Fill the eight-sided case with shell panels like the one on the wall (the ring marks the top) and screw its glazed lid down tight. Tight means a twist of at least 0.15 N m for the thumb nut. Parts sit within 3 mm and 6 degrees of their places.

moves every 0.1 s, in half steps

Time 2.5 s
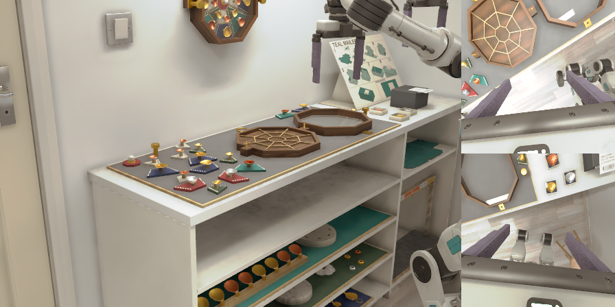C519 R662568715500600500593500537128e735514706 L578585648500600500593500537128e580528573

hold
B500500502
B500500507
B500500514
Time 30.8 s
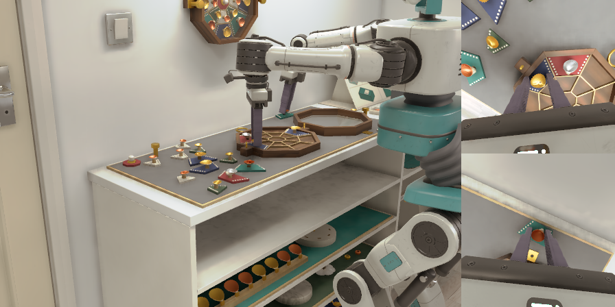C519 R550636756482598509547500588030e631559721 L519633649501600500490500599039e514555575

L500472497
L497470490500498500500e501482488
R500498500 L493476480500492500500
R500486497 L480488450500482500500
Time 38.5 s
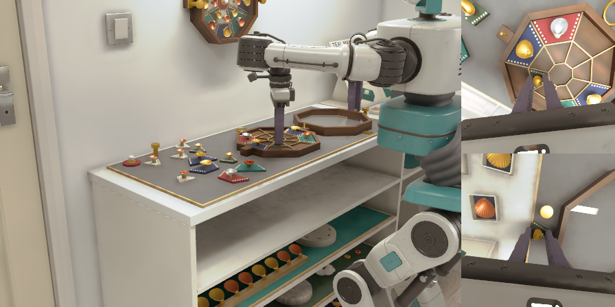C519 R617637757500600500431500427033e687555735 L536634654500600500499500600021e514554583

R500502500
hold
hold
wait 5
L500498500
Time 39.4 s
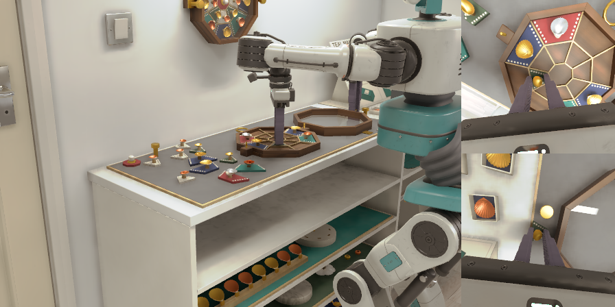C519 R617637757500600500431500427022e687555735 L536634654500600500499500600027e514554583

L500486500
R500498500 L498472499
R500484500 L494466495500498500500
R498468499 L486466489500494500500
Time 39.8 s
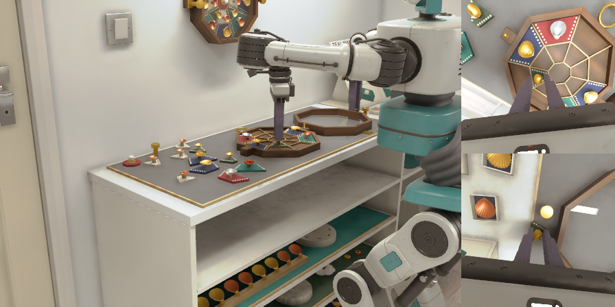C519 R617636757500600500431500427022e688555735 L536629653500600500498500600027e514552582

R495454494500502500500 L463480469500482500500
R486448482500504500500 L439494448500468500517e498492433
R467460455500510500500e480476500 L414500428500456500500
R448480430501518498500 L398500415500448500500
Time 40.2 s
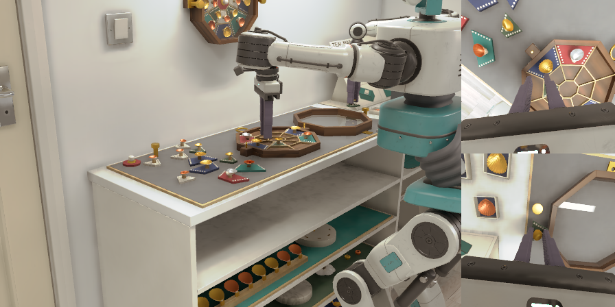C519 R614626752500600500428500430022e686551735 L523627643500600500475500597027e514551568

R430492407501524498500 L389500408500446500500
R418500390498528499500 L387502407497444500500
R413500383497530500500e412486496 L387500407499444502500
R410500384499530502500e403484489 L392500411499446502500
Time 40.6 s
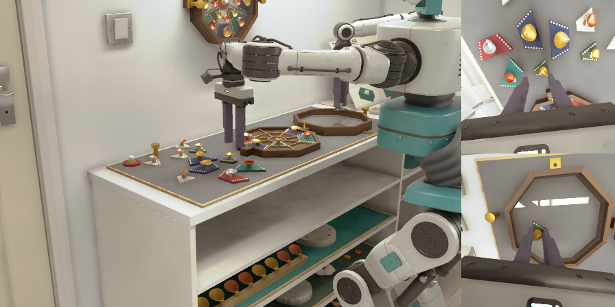C519 R596625729501600500416501446022e670548735 L498627622500600501437500578044e517554549

R410500384500530503500e395488480 L408500423499454502500
R411502382499530502500e393492472 L429502441499464502500
R411500382499532502500e389496461 L455506463499478502500
R411500382499532502500e392494451 L478510483499488502500
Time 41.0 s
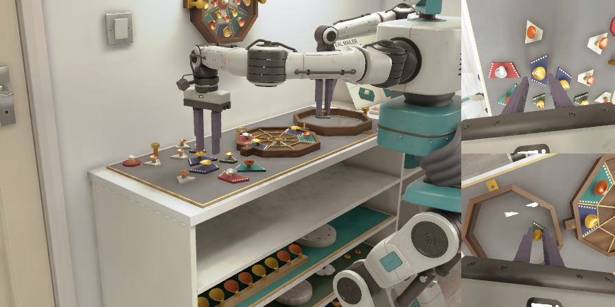C519 R579625706501600500407501464022e646546728 L483627609500600500419500558044e519555543

R410500384499530502500 L492516494
R411500385500530503500 L498520499
R420500394500528503500e408504425 L500514500
R430500407499524502500e424500425
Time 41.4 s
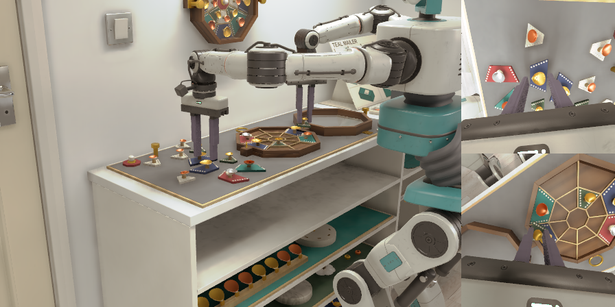C519 R557625678501600500401501489022e622546712 L481631608500600500417500556044e519556543

R450500434499516502500e448502443 L502500501
R469500461500510503500
R486504485
R495510496
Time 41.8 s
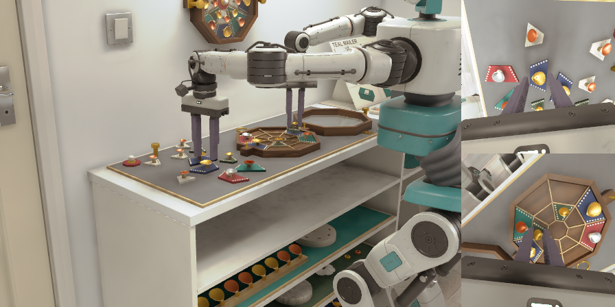C519 R550626667500600500400500498022e615547704 L481631608500600500417500556044e519556543

R499516502
R500520503
R502514501
R500506500
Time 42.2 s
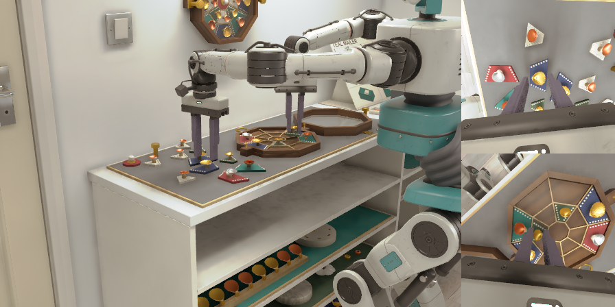C519 R550629668500600500400500498022e614549704 L481631608500600500417500556044e519556543

hold
hold
R500508500 L500510503
R500516497 L502520504
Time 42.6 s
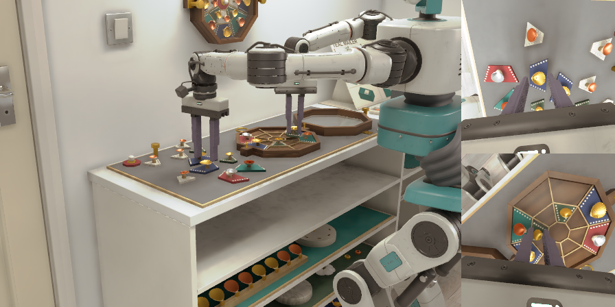C519 R550630667500600500400500498022e614549704 L481632608500600500417500556044e519556543

R498520499 L502524504
R500518500 L500520503
R500514500 L500516500
R500510500500500500510 L501512498500500500483
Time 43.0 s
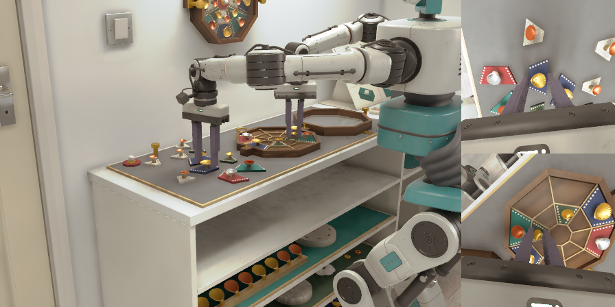C519 R549634667500600500400500498022e614552703 L482636608500600500417500556044e519557544

R500504500500500500506 L500506500
hold
hold
hold
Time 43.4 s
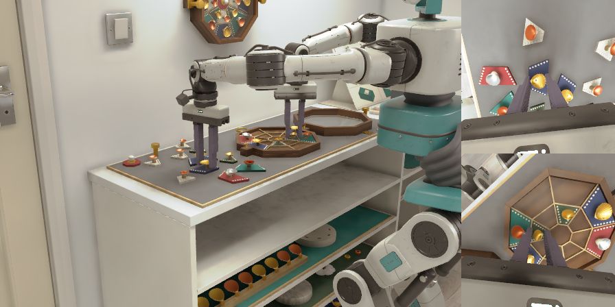C519 R549634667500600500400500498028e614552703 L482637608500600500417500556033e519558544

hold
L500500500500500500494
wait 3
R500498500
R500486500
R500474500 L500496500
R502468507500504500500 L500484500
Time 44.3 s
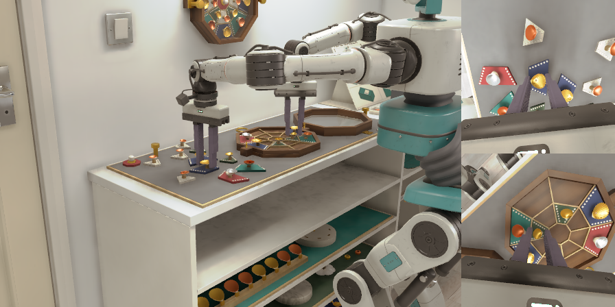C519 R549631667500600500400500498028e614551704 L482637608500600500417500556033e519557544

R509472517500508500500 L502470504
R520482543500522500500e527478528 L511456521
R531494571500536500500 L522450544
R544500601498550499500 L536460575e485476549
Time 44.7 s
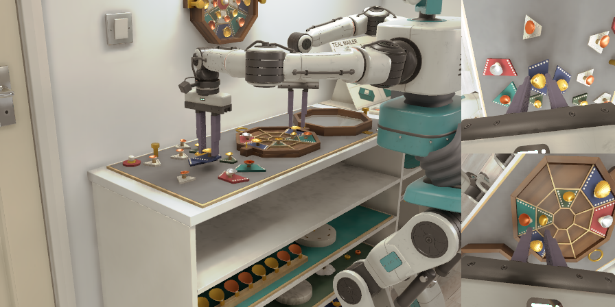C519 R553627677499600500401499515028e620547710 L484628613499600500417500556033e518555546

R555502620498562499500 L551476601
R560500629500566500500 L559490620
R561500632501566498500e578492552 L564498627
R558500632500566497500e574492541 L566500631
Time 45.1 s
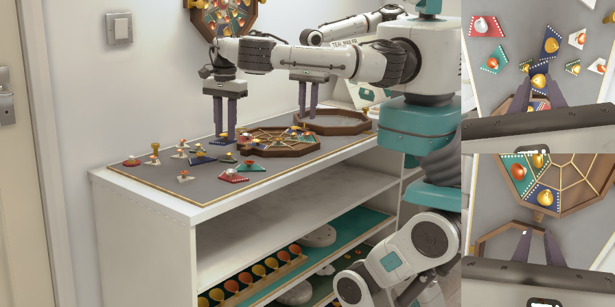C519 R566627705499600500420500560028e638546724 L497625638500600499417500556033e514552566

R558500629500566500500e575498537 L564500631
R559500630500566500500e570502530 L564500631
R559500630501566498500e559502522 L564500627
R555500622501562498500e548506516 L559500615
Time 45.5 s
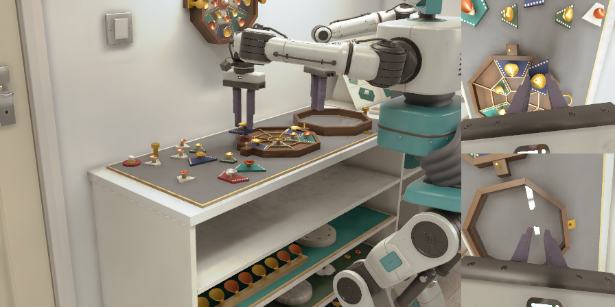C519 R579627734500600500460500592028e653546731 L511625667500600499417501556033e517551593

R549500610501556498500e534506511 L548500599
R537500583501542498500 L534500568503500500500
R524500554501526498500 L518502539
R511500526503512500500 L506504515
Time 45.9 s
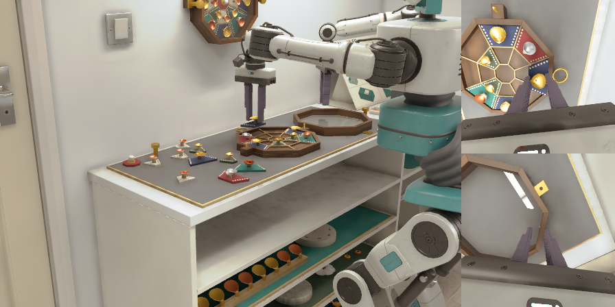C519 R588627752500600499492501600028e659547733 L519625683500600500417500556033e523552609

R503500510502504501500 L502508504
L500516500
R498500499500500500500 L498522499
L498516499
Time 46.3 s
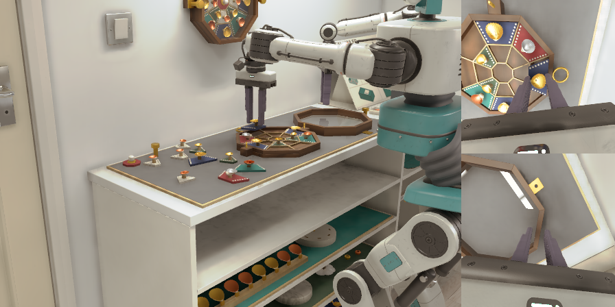C519 R588627754500600500494500600028e660547733 L519628684500600500417500556033e523554609

hold
hold
L500506500
L498514499
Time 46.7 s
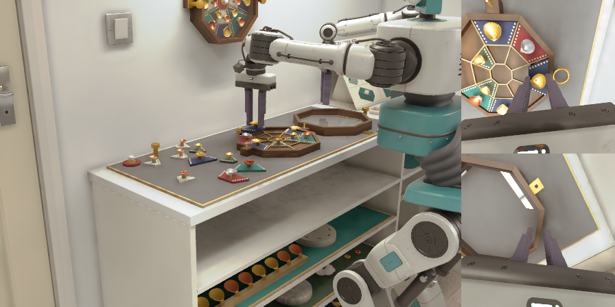C519 R588627754500600500494500600028e659547733 L519630684500600500417500556033e523554609

L497516500
L495512504
L498514503
L500514500500500500510
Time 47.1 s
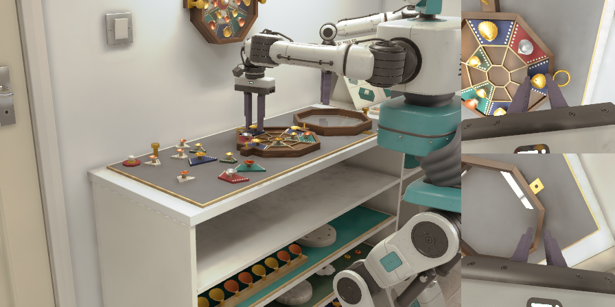C519 R588627753500600500494500600028e659547733 L518632684500600500417500556033e523556610

L500510500500500500506
hold
hold
hold
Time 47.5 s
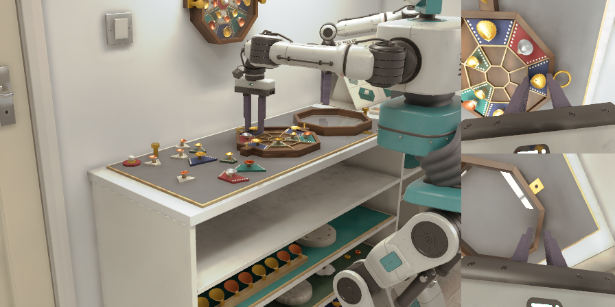C519 R588627753500600500494500600028e659547733 L518634684500600500417500556039e523557610

hold
L500498500
L500486500e501484496
L500474500
L498474499
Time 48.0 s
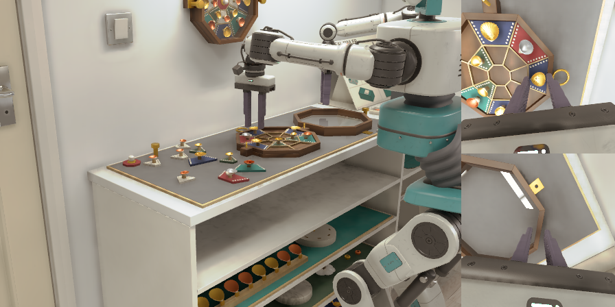C519 R588627753500600500494500600028e659548733 L518630684500600500417500556039e523554610

L494480498501496498500
L474490491504488498500
L447498480508478496493
L411502468515462494500
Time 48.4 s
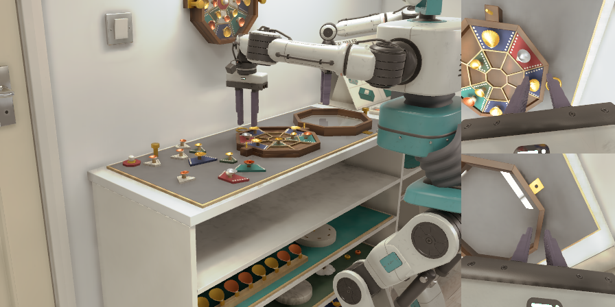C519 R588627754500600500494500600028e659548733 L510628681502600505410500545039e521554605

L381500455522450491500
L363500449523442493500e474514422
L356500448525438497500e479512431
L360500449526440499500e486510436
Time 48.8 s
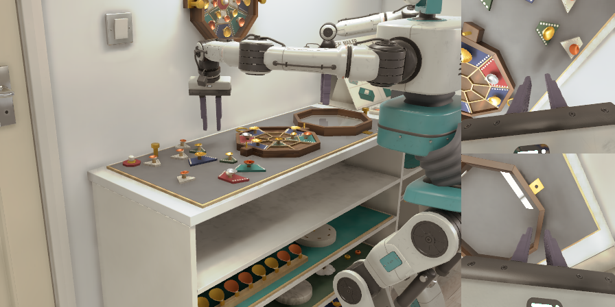C519 R588627754500600500494500600028e659547733 L480628670501597524400500501032e515557589

L371500452523446503500
R500498500 L399502464518458503500
L434504478512472504500
L466508489505486504500
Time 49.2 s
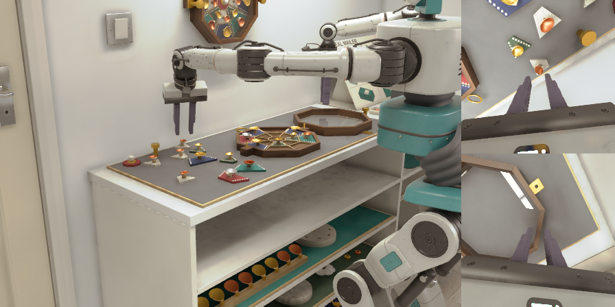C519 R588627753500600500494500600028e659547733 L460629662491593535404501473032e514560581

L488512496
hold
hold
hold
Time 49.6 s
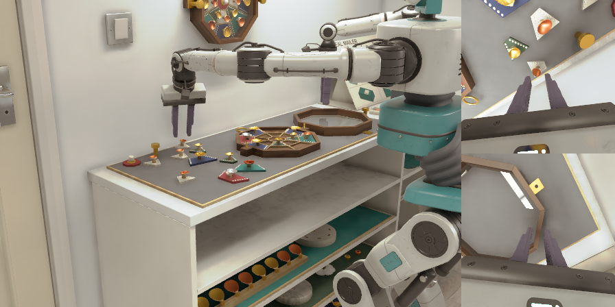C519 R588627754500600500494500600028e659547733 L460630662490593534404500473032e514561581

hold
L500516500500498500500
L501530498500496500500
L501530498
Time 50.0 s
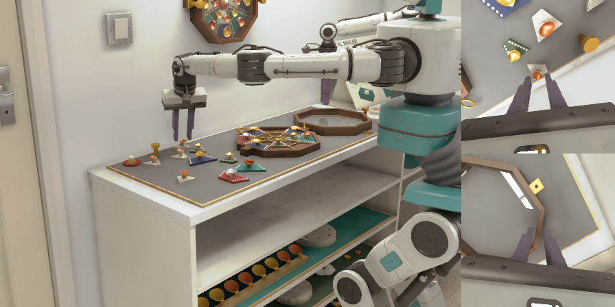C519 R588627754500600500494500600028e659547733 L460634662490593534404500471032e514562581

L500520500500500500483
L500510500
hold
L500500500
L500498500
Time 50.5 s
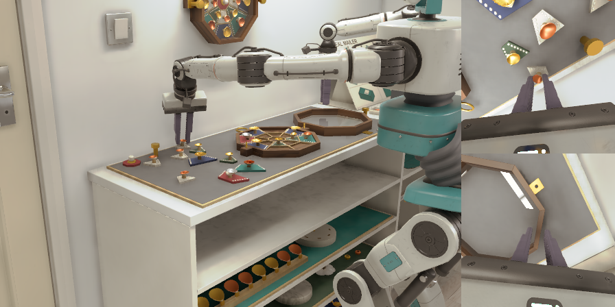C519 R588627753500600500494500600028e659547733 L460636662490593534404500471021e514564581

L500484500
L506468499500502500500
L526454499500510500500
Re500500500 L551448499500520500500e498470466
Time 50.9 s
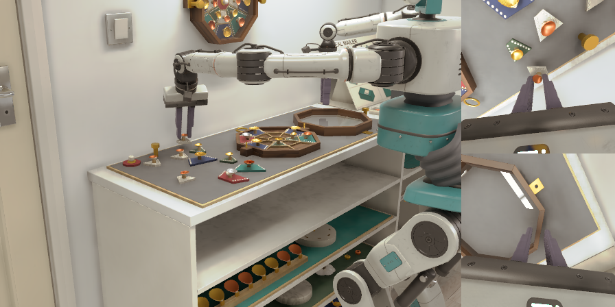C519 R588627754500600500494500600028e659547733 L462630662491593534403500474021e514561579

L587460498500534500500e497476455
L619480495500548497500e500490447
L638492494500556497500e502494451
L646498496500560497500
